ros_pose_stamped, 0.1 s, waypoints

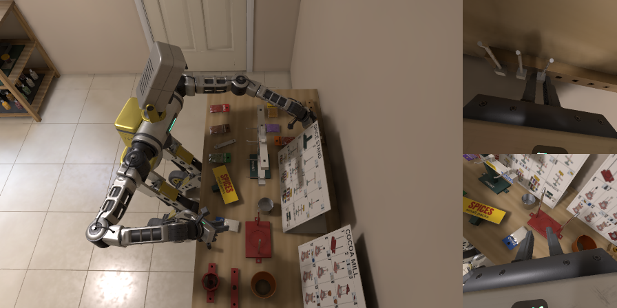R 445 -353 217, 55 52 -66, 83 -44 34, 26. L 732 355 40, 62 24 -74, -36 93 1, 15. Base. Camera 641 -757 1402, -18 51 -84, 96 28 -4
right_pose: {position: {x: 0.4451, y: -0.3530, z: 0.2169}, orientation: {x: -0.744, y: -0.524, z: -0.410, w: 0.058}}
right_gripper: {position: 0.0261}
left_pose: {position: {x: 0.7316, y: 0.3545, z: 0.0398}, orientation: {x: -0.169, y: 0.919, z: 0.068, w: 0.351}}
left_gripper: {position: 0.0147}
base: {forward: 0.0000, left: 0.0000, turn_left: 0.000}

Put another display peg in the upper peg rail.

left_pose: {position: {x: 0.7312, y: 0.3539, z: 0.0724}, orientation: {x: -0.164, y: 0.919, z: 0.066, w: 0.353}}
left_gripper: {position: 0.0000}
